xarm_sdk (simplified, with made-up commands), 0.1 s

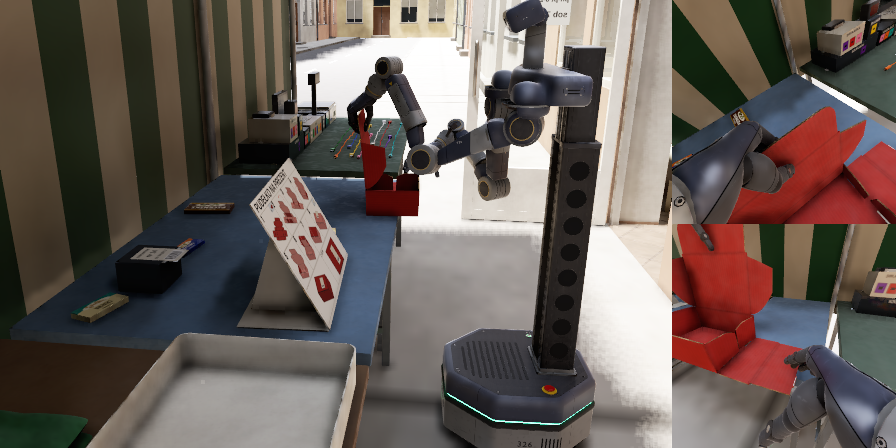R 343 -323 847, 10 61 -79, 99 2 14, 96, tips 15 -12 123, 21 104 125, 4 106 126, -13 107 121, -28 102 104. L 547 -45 1058, -12 -26 -96, -98 21 6, 0, tips 18 -41 123, 21 -54 126, 4 -51 124, -13 -48 122, -27 -48 109. Base. Camera 412 1985 1398, 11 -94 -31, -99 -11 -1
right.set_servo_cartesian([342.9, -322.8, 847.2, 169.7, -36.7, 97.6])
right.set_gripper_position(850)
right.move_thumb(14.8, -11.8, 123.1)
right.move_index(20.9, 103.7, 124.9)
right.move_middle(3.9, 105.9, 125.6)
right.move_ring(-12.6, 107.1, 121.4)
right.move_little(-27.8, 102.0, 103.5)
left.set_servo_cartesian([547.3, -45.0, 1057.8, 176.3, -16.0, -101.2])
left.set_gripper_position(0)
left.move_thumb(17.6, -41.3, 123.3)
left.move_index(21.1, -53.7, 125.6)
left.move_middle(4.2, -50.9, 124.3)
left.move_ring(-12.7, -47.9, 121.5)
left.move_little(-27.2, -48.1, 108.8)
base.move(0.0, 0.0, 0.0)

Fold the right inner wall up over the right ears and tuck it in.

right.set_servo_cartesian([326.1, -357.7, 814.2, 167.1, -40.5, 100.7])
right.set_gripper_position(846)
right.move_thumb(15.0, -11.7, 123.2)
right.move_index(21.0, 105.7, 124.6)
right.move_middle(3.9, 106.6, 125.5)
right.move_ring(-12.5, 107.2, 121.5)
right.move_little(-28.5, 104.3, 102.0)
left.set_servo_cartesian([546.6, -45.5, 1050.1, 175.6, -15.8, -101.1])
left.move_thumb(9.7, -69.3, 108.3)
left.move_index(19.1, -33.7, 115.6)
left.move_middle(4.2, -43.0, 119.3)
left.move_ring(-11.7, -45.9, 121.5)
left.move_little(-27.2, -48.0, 108.7)
base.move(-0.1, 0.1, 0.0)
